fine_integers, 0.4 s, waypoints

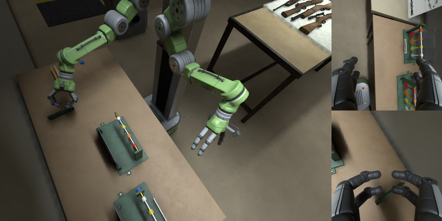R 631 -18 136, 56 42 -72, 80 -51 32, 20, tips 19 -18 131, 18 18 130, -18 18 131, -18 -18 131. L 218 589 260, 43 27 -86, 90 -13 41, 126, tips 18 74 147, 18 -74 147, -18 -74 147, -18 74 147. Base. Camera 578 616 948, -40 -33 -86, -78 62 12
63105,-1814,13582,-24207,-15152,-11543,2012,1879,-1837,13106,1842,1774,13049,-1842,1764,13055,-1842,-1773,13053,21758,58883,26032,21481,20028,7921,12610,1842,7401,14657,1842,-7407,14654,-1842,-7407,14654,-1842,7408,14653,0,0,0

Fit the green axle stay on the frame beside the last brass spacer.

63545,-3282,13094,-22072,-21744,-10117,1984,1878,-1842,13108,1842,1762,13056,-1842,1789,13068,-1842,-1799,13066,21742,58885,26034,21479,20027,7927,12610,1842,7402,14656,1842,-7410,14652,-1842,-7410,14652,-1842,7410,14652,19,-2,-1
